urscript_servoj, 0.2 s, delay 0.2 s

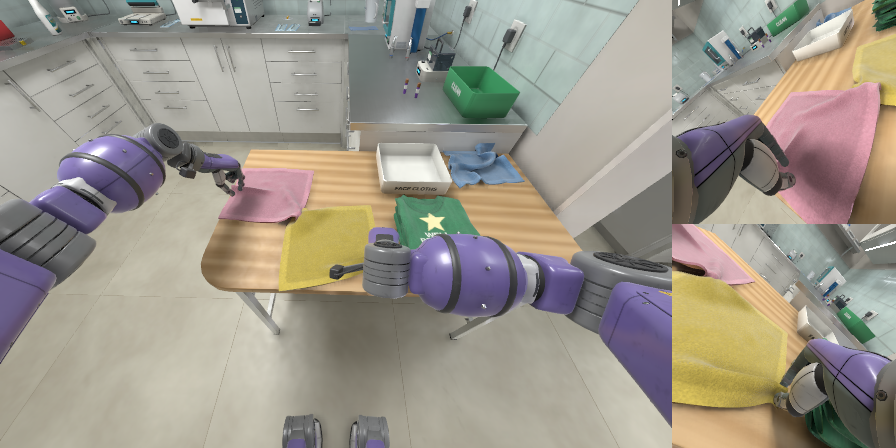R joints 76 38 -87 123 9 -98 88, 437 -104 824, 8 -15 -98, 99 -13 10, 0, tips 16 39 123, 17 56 124, 6 45 63, -10 43 56. L joints 87 38 -58 47 90 -55 -44, 658 298 847, 0 0 -100, -78 62 0, 4, tips 15 -33 124, 16 -60 125, 6 -44 74, -10 -40 66. Torso joints 433. Base. Head 0 52. Camera 161 0 1308, 62 0 -78, 0 -100 0
servoj([1.3234, 0.6546, -1.5129, 2.1552, 0.1608, -1.7144, 1.5280]) # right
rq_move(255) # right
set_thumb([0.016, 0.039, 0.123]) # right
set_index([0.017, 0.056, 0.124]) # right
set_middle([0.006, 0.045, 0.063]) # right
set_ring([-0.010, 0.043, 0.056]) # right
servoj([1.5175, 0.6711, -1.0147, 0.8245, 1.5652, -0.9599, -0.7624]) # left
rq_move(245) # left
set_thumb([0.015, -0.033, 0.124]) # left
set_index([0.016, -0.060, 0.125]) # left
set_middle([0.006, -0.044, 0.074]) # left
set_ring([-0.010, -0.040, 0.066]) # left
set_torso([0.433])
set_base([0.000, 0.000, 0.0000])
set_head([-0.0016, 0.9019])

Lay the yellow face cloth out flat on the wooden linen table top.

set_thumb([0.017, 0.056, 0.116]) # right
set_index([0.019, 0.040, 0.118]) # right
servoj([1.5386, 0.6236, -1.0630, 0.9242, 1.4342, -0.9172, -0.5074]) # left
rq_move(232) # left
set_thumb([0.015, -0.030, 0.124]) # left
set_index([0.015, -0.064, 0.125]) # left
